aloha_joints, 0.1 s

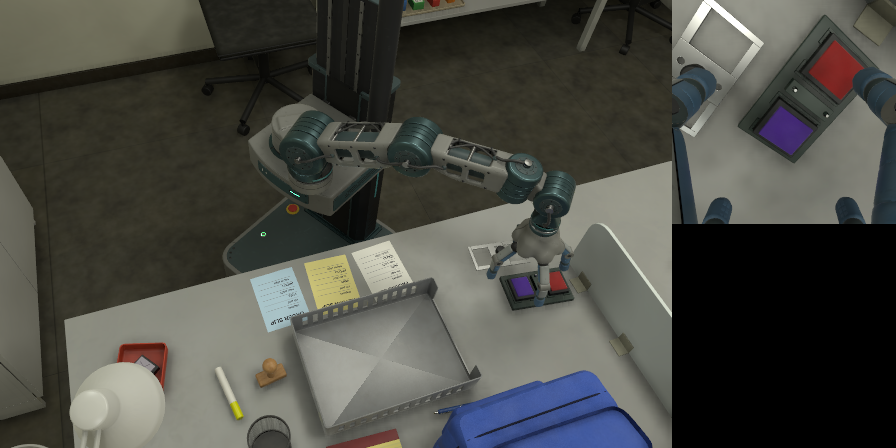R joints -53 -52 59 37 -1 79 60, 12 671 91, -3 9 -100, 70 72 5, 146, tips 0 -83 158, 83 0 158, 0 83 158, -83 0 158. Torso joints 479. Base. Camera 873 777 1240, -47 -36 -81, -65 76 3
[-0.933, -0.902, 1.032, 0.642, -0.016, 1.371, 1.048, 0.91, 0.000, -0.083, 0.158, 0.083, 0.000, 0.158, 0.000, 0.083, 0.158, -0.083, 0.000, 0.158, 0.479, 0.000, 0.000, 0.000]

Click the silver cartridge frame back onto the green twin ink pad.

[-0.792, -1.152, 0.972, 0.748, 0.201, 1.257, 1.030, 0.80, 0.000, -0.073, 0.158, 0.072, 0.000, 0.158, 0.000, 0.072, 0.158, -0.072, 0.000, 0.158, 0.479, 0.000, 0.000, 0.000]
